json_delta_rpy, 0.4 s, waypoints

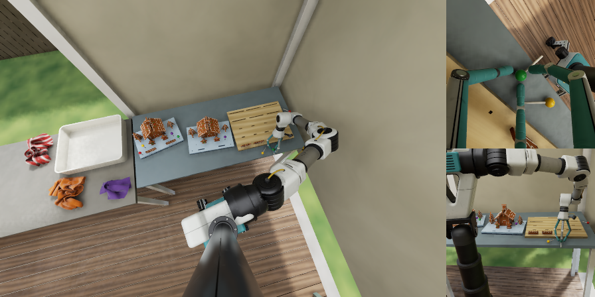R 285 -569 -2, -34 14 -93, -17 96 21, 30, tips 0 -21 199, 19 11 200, -19 11 199. Base. Camera 25 -36 1187, 33 -14 -93, -40 -92 -1

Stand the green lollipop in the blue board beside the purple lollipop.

{"arm": {"position": {"x": -0.4, "y": 0.4, "z": -2.2}, "grip": 0.11, "thumb": {"thumb_x": 0.0, "thumb_y": 5.0, "thumb_z": 0.6}, "index": {"index_x": -5.0, "index_y": -3.0, "index_z": 0.0}, "middle": {"middle_x": 4.0, "middle_y": -2.0, "middle_z": 0.0}}, "base": {"forward": 0.1, "left": -0.1, "turn_left": 0.0}}
